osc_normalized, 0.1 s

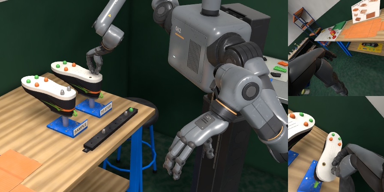R 320 -435 197, 1 1 -100, 36 -93 0, 7, tips 16 32 123, 24 53 124, 6 59 124, -14 43 56. L 412 473 382, 0 0 -100, -100 0 0, 96, tips 17 13 122, 29 -106 123, 6 -107 125, -18 -107 121. Base. Camera 879 1078 978, -42 -77 -49, -89 45 5

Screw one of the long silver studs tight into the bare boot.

[-0.007, -0.010, -0.001, 0.008, 0.006, -0.356, 1.00, 0.000, 0.000, 0.000, 0.000, 0.000, 0.000, 0.000, 0.000, 0.000, 0.000, 0.000, 0.000, 0.000, 0.000, 0.000, 0.000, 0.000, 0.000, -1.00, 0.000, 0.000, 0.000, 0.000, 0.000, 0.000, 0.000, 0.000, 0.000, 0.000, 0.000, 0.000, 0.000, 0.000, 0.000]
